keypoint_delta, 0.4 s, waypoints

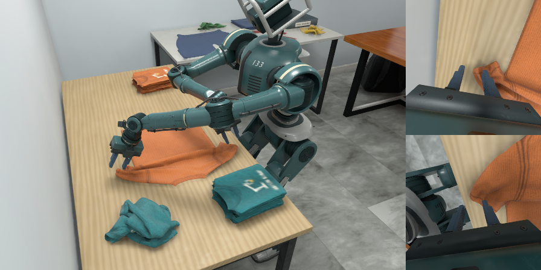R 123 787 1104, 32 94 12, -88 34 -33, 40. L -324 790 933, -46 88 -5, 82 45 34, 40. Base. Camera 1619, 0 57 82, 100 0 0

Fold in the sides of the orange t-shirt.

R477454530502500500502500500 L504460502500500500500500500 B500499500
